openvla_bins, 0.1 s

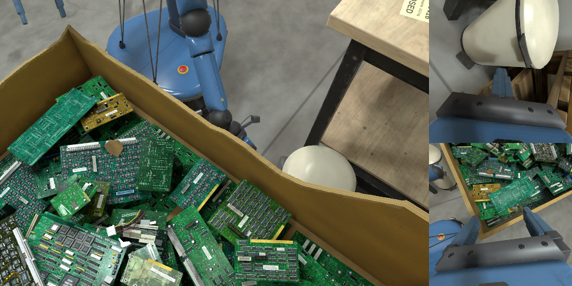R -487 -361 998, 22 92 32, -82 35 -45, 94. L 166 67 1254, 65 66 38, 17 36 -92, 0. Camera 1484, -3 -45 -89

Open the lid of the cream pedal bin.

128 128 128 128 128 128 255 138 131 125 127 129 127 0
